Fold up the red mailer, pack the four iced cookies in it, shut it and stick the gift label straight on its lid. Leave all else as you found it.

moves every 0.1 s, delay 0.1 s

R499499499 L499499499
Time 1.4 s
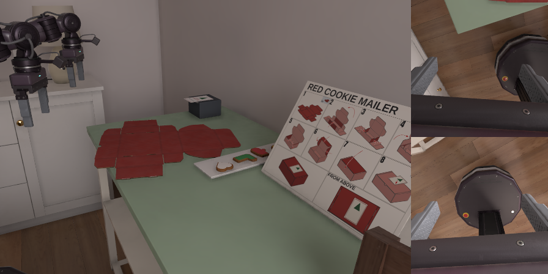C521 R385574471500600500507500400110e322532407 L379571570500600500507500400110e309532514

B502499503
B506496511
B511492522
B516489533
B522485543
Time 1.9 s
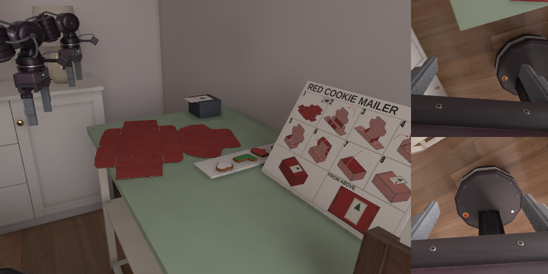C521 R387574473500600500511500401110e326532407 L377571572500600500511500401110e309532513

B527482551
R500500499 B531480559
B535479566
B537477571
B539476574
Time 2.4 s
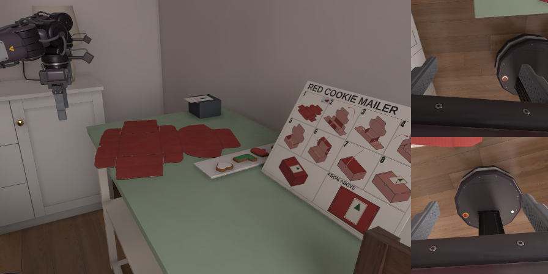C521 R399574485500600500534500406110e352532407 L366571579500600500534500406110e314532508

B540475576
B540475577
B539476576
B538477573
B536478568
